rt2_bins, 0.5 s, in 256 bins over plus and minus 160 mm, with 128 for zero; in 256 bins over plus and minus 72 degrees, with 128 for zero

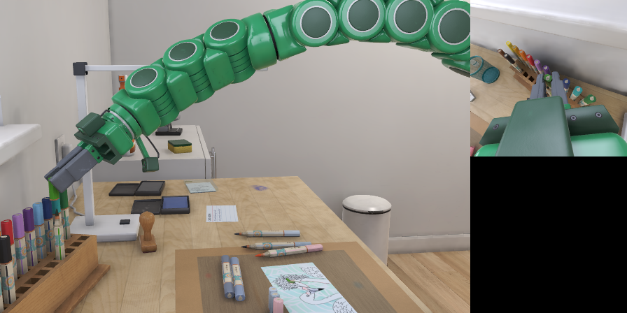R 702 747 194, 20 79 -57, 97 -24 1, 14. Camera 6 1177 395, 61 -77 -21, -79 -62 0

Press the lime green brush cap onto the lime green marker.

0 121 131 117 128 128 128 255
